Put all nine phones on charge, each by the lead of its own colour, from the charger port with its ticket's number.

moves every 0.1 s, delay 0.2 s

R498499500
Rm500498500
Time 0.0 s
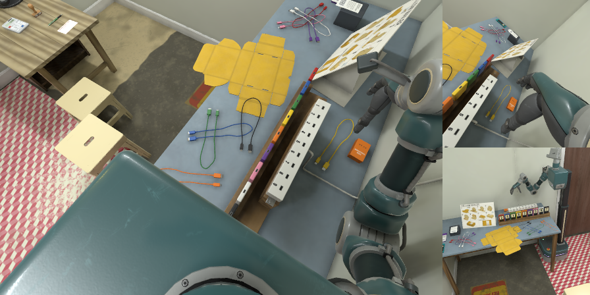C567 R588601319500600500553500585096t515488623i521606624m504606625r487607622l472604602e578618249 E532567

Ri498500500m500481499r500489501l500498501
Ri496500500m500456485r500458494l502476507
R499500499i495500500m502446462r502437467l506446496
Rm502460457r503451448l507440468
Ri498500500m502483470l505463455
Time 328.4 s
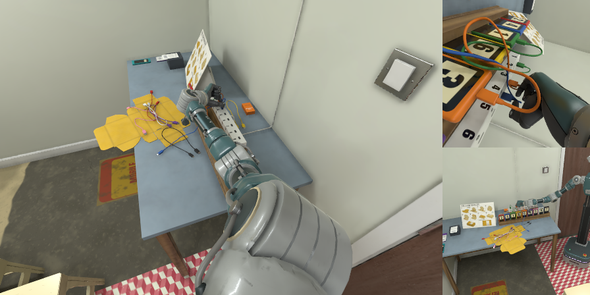C547 R503628441585545527469500595005t517532606i518561607m506544570r490541562l479540558e512609334 E436547

Rm500500502r500500502
R500497499m500500502
R495487497m500500502r500499501
R490475495500500501500r500499501
R484463493498500507500
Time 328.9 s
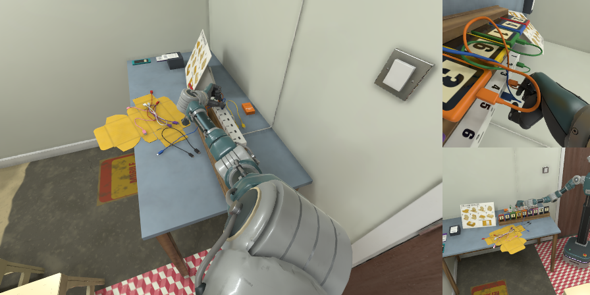C547 R503628441585545527469500595008t518530606i518563608m506544573r490541565l478539559e512609334 E436547

R481459493496500514500r500500501
R483462494494500520500
R488471494493500522500
R492478495493500521500
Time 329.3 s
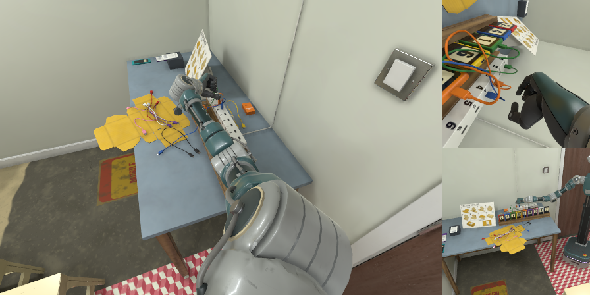C547 R496614439578557526469500595008t518530606i518564608m506544574r490540566l478539559e507605336 E436547

R494484496495500517500i500499500
R497490498497500511500
hold
hold
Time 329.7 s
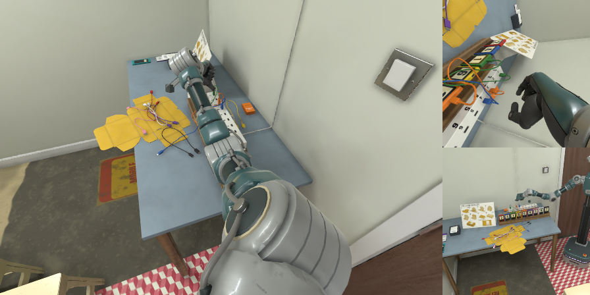C547 R492607438560578520469500595008t518530606i518563608m506544574r490540566l478539559e504602338 E436547

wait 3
R501499498
R501500498
hold
R501499498
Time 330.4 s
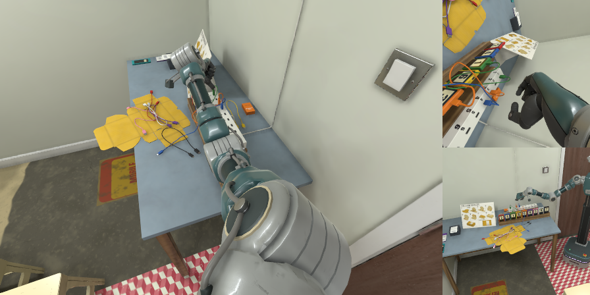C547 R492606438558579519469500595008t518530606i518563608m506544574r490540566l478539559e504602338 E436547

hold
hold
B505496500
B513487500
B524476500
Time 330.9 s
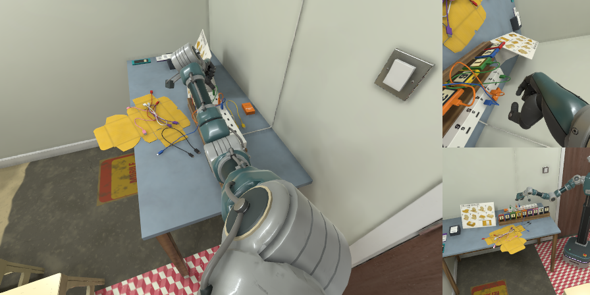C547 R492606438558579519469500595008t518530606i518563608m506544574r490540566l478539559e504602338 E436547

B533467500
B539461500
B542459500
B541460500
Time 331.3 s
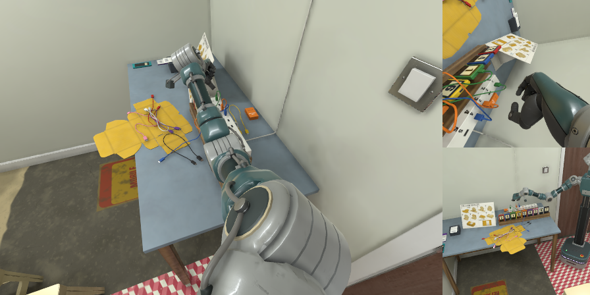C547 R492607438558579519469500595008t518530606i518563608m506544574r490540566l478539559e504601339 E436547

B537464500
B531470500
B522478500
B512488499
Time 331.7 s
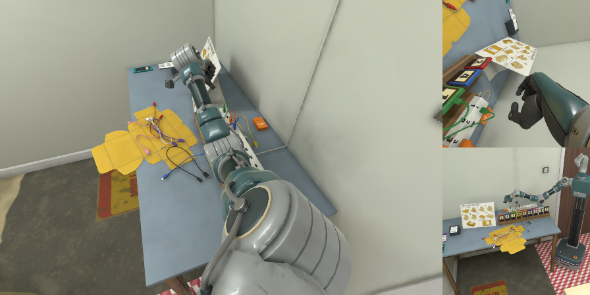C547 R492607437559579519469500595008t518530606i518563608m506544574r490540566l478539559e505602335 E436547

R501498496
hold
hold
hold
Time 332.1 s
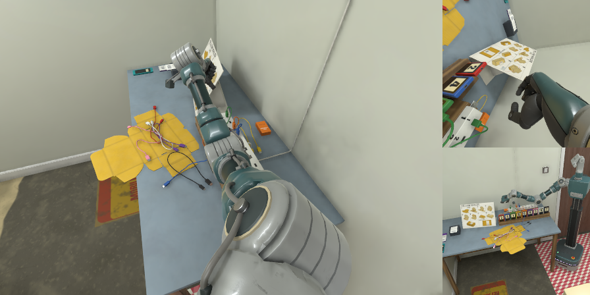C547 R492606437558579519469500595008t518530606i518563608m506544574r490540566l478539559e504602337 E436547

hold
hold
hold
hold
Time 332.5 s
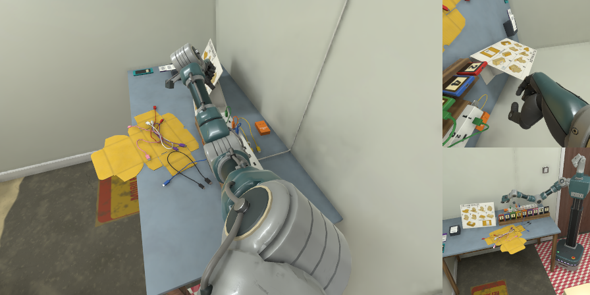C547 R492607438558579519469500595008t518530606i518563608m506544574r490540566l478539559e504602338 E436547

hold
hold
R498504492498497505500
R494508485496493511500
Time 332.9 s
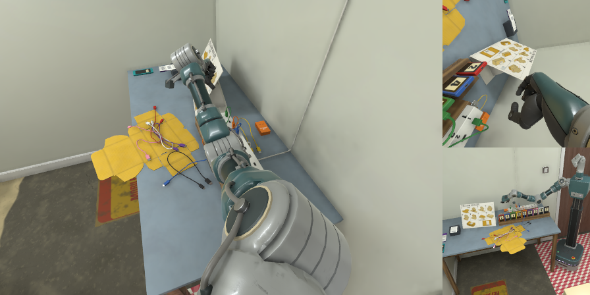C547 R492606438558579519469500595008t518530606i518563608m506544574r490540566l478539559e504602338 E436547

R491513476494490517500
R487516469492488520500
R483516461490486522500
R479515456488486521500
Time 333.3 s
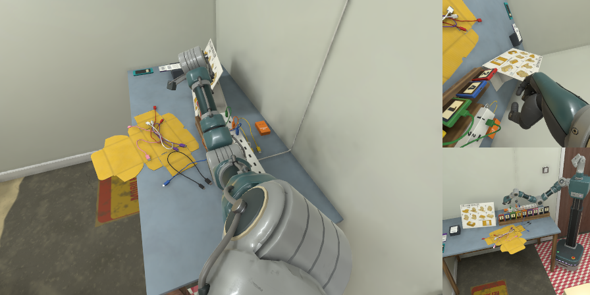C547 R487612429538591518457500590008t518530606i518563608m506544574r490540566l478539559e505609332 E436547

R477516452487486520500
R475519451487487518500
R475525452488489515500
R475531453489490513500
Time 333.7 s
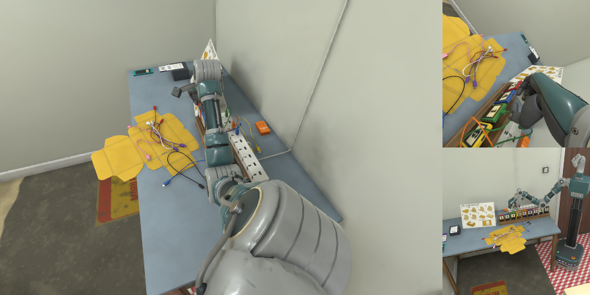C547 R477620410508600506440499580008t518530606i518563608m506544574r490540566l478539559e502618323 E436547

R476538455490492511500
R477541457491493510500e490519464
R478544459492493508500
R478546461492493507500e509518468
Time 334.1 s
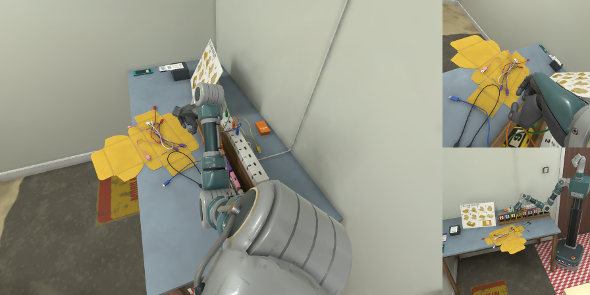C547 R466635391491599492430500572008t518530606i518563608m506544574r490540566l478539559e499627309 E436547

R480546464492494507500e528517475
R483544467492495507500e536514481
R486541472493495506500e534509487
R489537478494496505500e523505491
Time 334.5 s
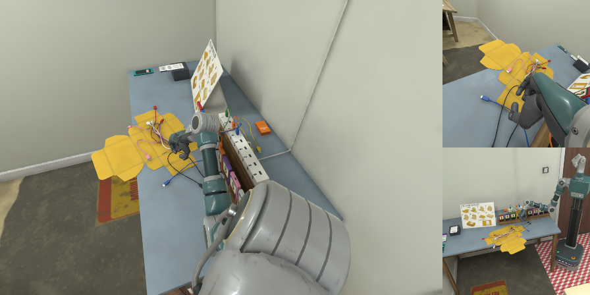C547 R457654376483596480424500565008t518530606i518563608m506544574r490540566l478539559e507634297 E436547

R492532485497497504500e517503494
R495526490498499502500e514502497
R498515495e510500500
R500504498
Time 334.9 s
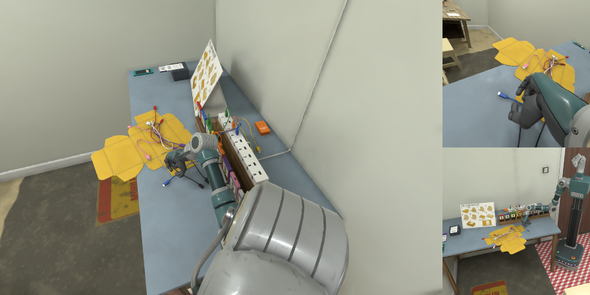C547 R454668369480594473421500561008t518530606i518563608m506544574r490540566l478539559e516636294 E436547

hold
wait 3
R500499500
hold
hold
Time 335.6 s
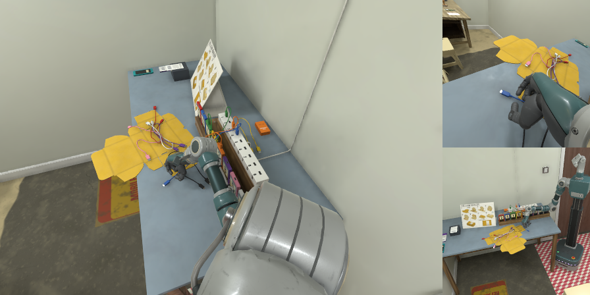C547 R453669369479594473421500562008t518530606i518563608m506544574r490540566l478539559e516636294 E436547

hold
R495505500
R489511502501500501500
R488517502
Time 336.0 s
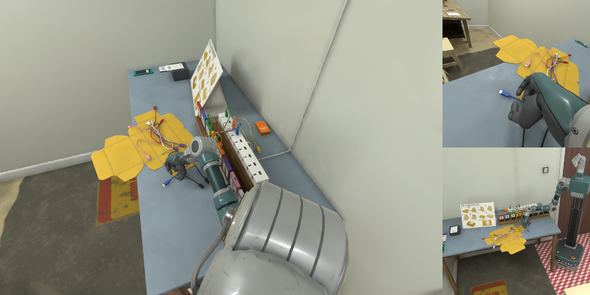C547 R453670369479594473421500562008t518530606i518563608m506544574r490540566l478539559e516636295 E436547

R490518502
R495517500
R498513499
R500507499
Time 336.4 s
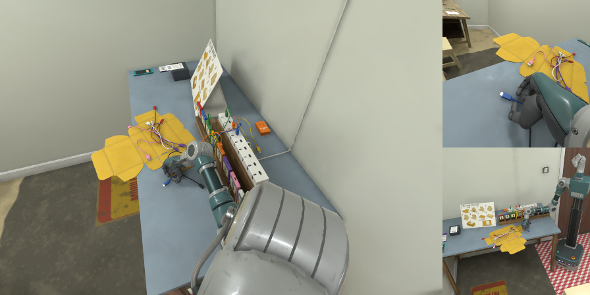C547 R448677370479594473421500561008t518530606i518563608m506544574r490540566l478539559e513635295 E436547

hold
hold
hold
Rt500505501i501495500
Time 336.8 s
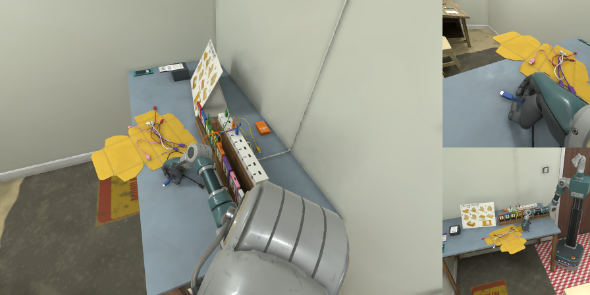C547 R448678371478594474421499562007t518531606i518563608m506544574r490540566l478539559e513635296 E436547

hold
Ri500495500
Ri500495500
Ri501495500
Rt499502500i501495500
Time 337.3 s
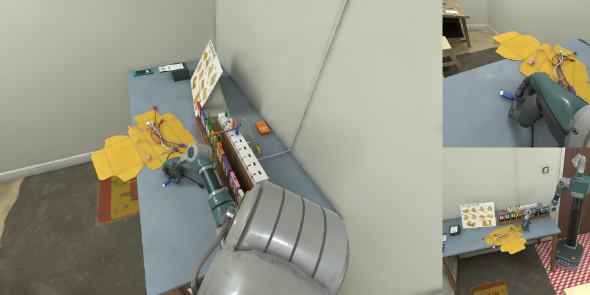C547 R448678371478594474421499562000t519535606i518557608m506544574r490540566l478539559e513635296 E436547

Rt499503500i501496500
Rt499503500i500497500
Rt499503500i499500500
Rt499503500
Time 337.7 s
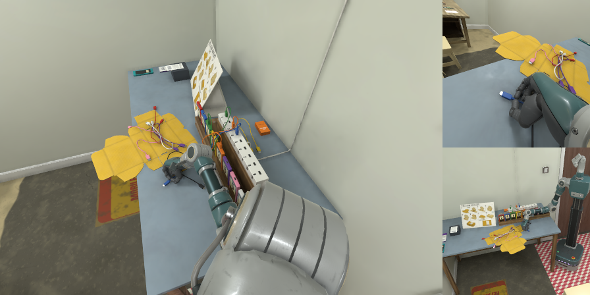C547 R448678371478594474421499562000t519537606i520552608m506544574r490540566l478539559e513635296 E436547

Rt499501499i500498499
Rt500503498i501495498m500500498r500500498l501500498
Rm500500497r500500497
R501502498m500500497r500500497l501500497
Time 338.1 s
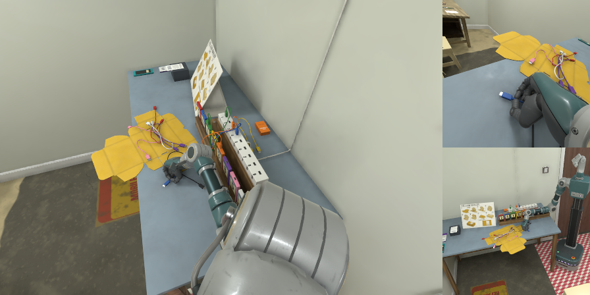C547 R448679371478594474421499562000t518537606i519552607m506544573r490540566l479539559e513635296 E436547

Rm500500497r500500497
Rt500505498i501495497m500500497r500500497l500500498
hold
R501495497t500506497i501494496m500500497r500501497l500501498
R501484497
R500469499t500507497i501493496m500500497r500501498l500501498
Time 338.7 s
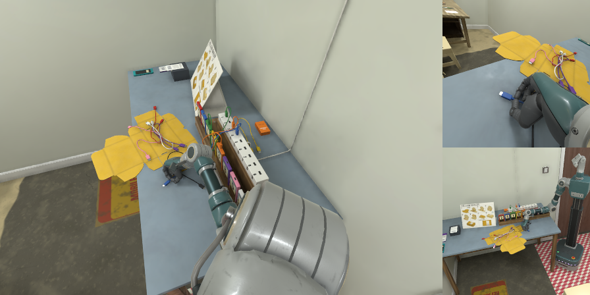C547 R448679371478594474421499562000t519537606i519552607m506544568r490540561l479539555e513635295 E436547

R501458499t500504498i501496498m500500497r500501498l500501498
R501449499t500503499m500501498e497497509
R500443499t500504499l500501499
R500439500t500505498i501495497m500501499r499501499l500501499
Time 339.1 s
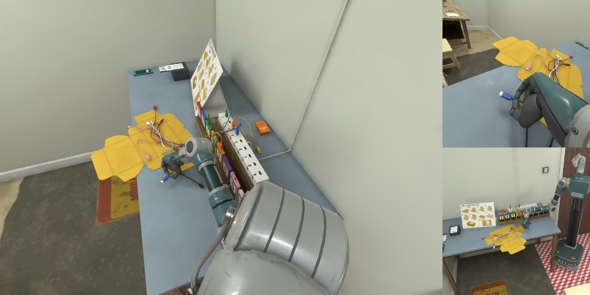C547 R448665370479594474421499562000t518537606i519552608m507544565r490542558l478541553e513635297 E436547

R500439499t500506497i501494497
R500440499t500507496i501493496r500501499
R500444498t500508496i501492495r500501499
R501449498t500509495i501491494m500500499e488487523
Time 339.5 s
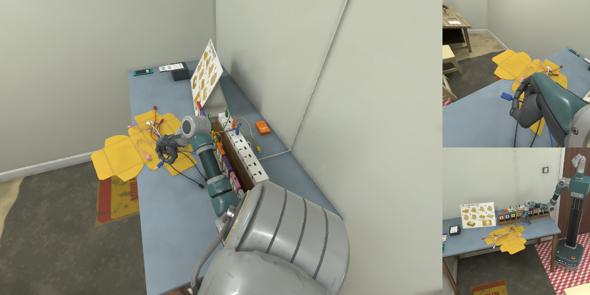C547 R448641370478594474421499562000t518537606i520551608m507545563r490543557l478542551e511631305 E436547

R501456499
R500463499i500492495
R500470499t500506497i499495497r500500499
R500479498t500505498i499496498e502491515
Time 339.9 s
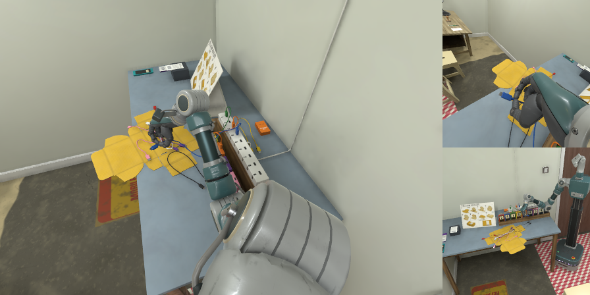C547 R448623370478594474422499562000t518537606i521551608m507545563r490543556l478542551e508628311 E436547

Rm500500501r500499500e505494509
Rr500500501
R501500498499500500500r500500501
hold
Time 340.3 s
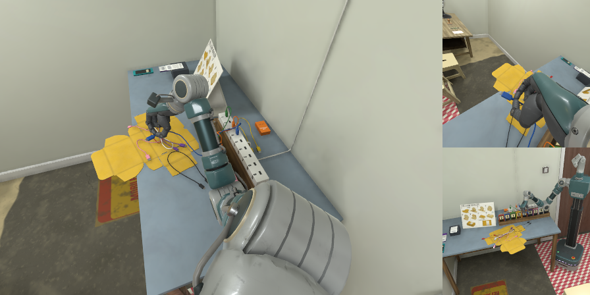C547 R448614370479594474421499562000t517537607i519551608m507545563r490543556l478542551e508624316 E436547

hold
hold
R500497499
R500490499e500491501
R500482499e500482501
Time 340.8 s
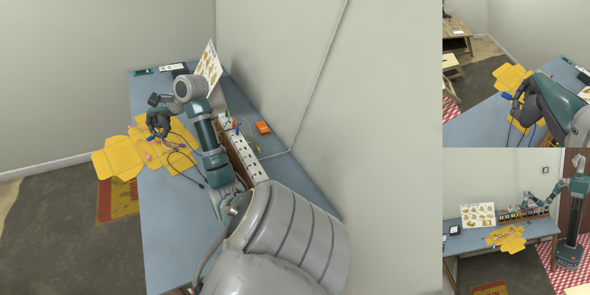C547 R448614370479594473421500562000t517537607i519551608m507545563r490543557l478542551e508624317 E436547

R501475498e500476501
R501472498e500475503
R501473498e500476503
R500477499e500478501
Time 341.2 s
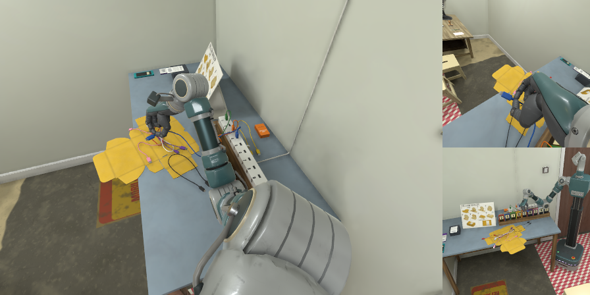C547 R448613370479594473421500562000t517537607i519551608m507545563r490543557l478542551e507622317 E436547

R500482499e501480499
R500488498e502484497
Re501493498
R501499498
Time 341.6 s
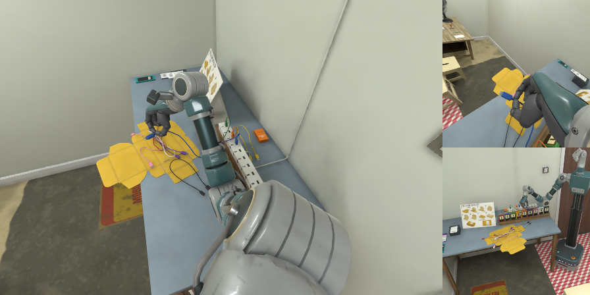C547 R448613370479594473421500562000t517537607i519551608m507545563r490543557l478542551e508623317 E436547

hold
hold
hold
E500508
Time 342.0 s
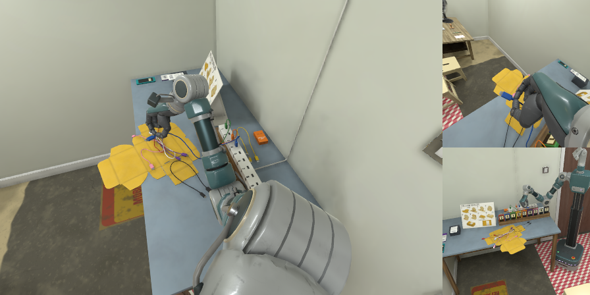C547 R448614370479594473421500562000t517537607i519551608m507545563r490543557l478542551e508624316 E436547

E503528
E505551
E507562
E505550
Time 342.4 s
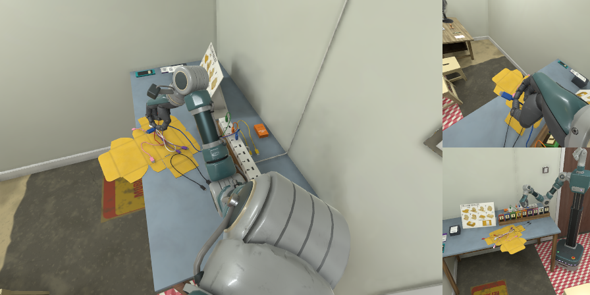C552 R450612372478594473422500563000t517537607i519551608m507545563r490543557l478542551e508623318 E436552

hold
hold
hold
hold
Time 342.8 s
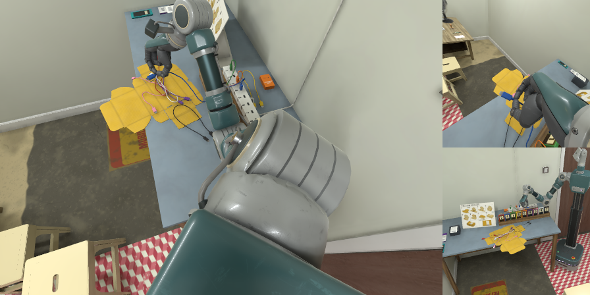C562 R452609376478594473423500564000t517537607i519551608m507545563r490543557l478542551e510620320 E437562

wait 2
R502499501505502496500
R504500505510504492500t501507496i501494496m500499501l501499501
R506500509514506487500t501509495i501492495
R508501514517508484500m500500499r500500499l500500499
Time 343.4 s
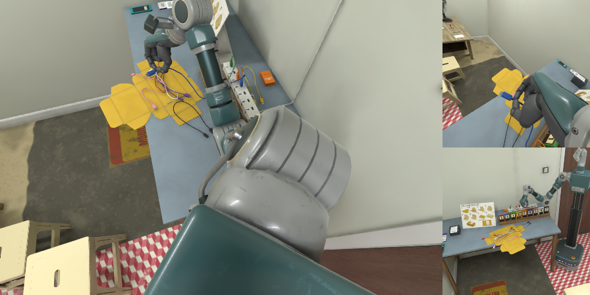C562 R453609376479595476424500565000t517537607i519551608m507545563r490543557l478542551e510620320 E437562

R513503523519510481500i501492495l500501499
R518505532519510479500
R522506540518509479500
R525507544516508481500t502510495i501491494
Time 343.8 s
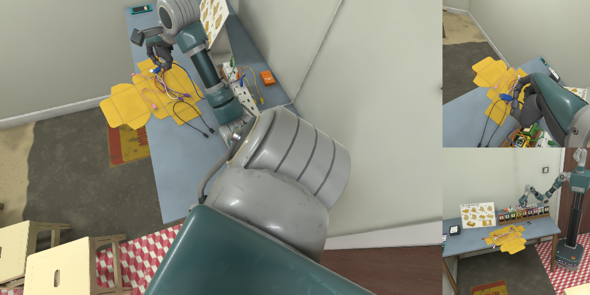C562 R458611386504600503433500574000t517537607i521551608m507545563r490543556l478542551e518616326 E437562

R526508547514508482500t502512494i502490493
R527508548513507483500t502513493i502488492
R526508548512507483500t503515491i503487490
R526508546512507482500t503516490i503485489
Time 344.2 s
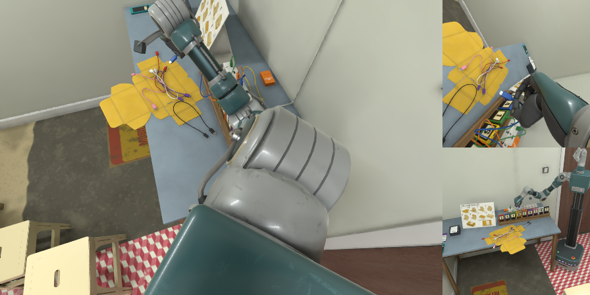C562 R469614406532592522443500582000t517538607i519551608m507545563r490543556l478542551e523610332 E437562

R524508544513508479500t503518489i503484488
R522509542513509477500i504484488
R517509534513510475500
R512509526513510475500
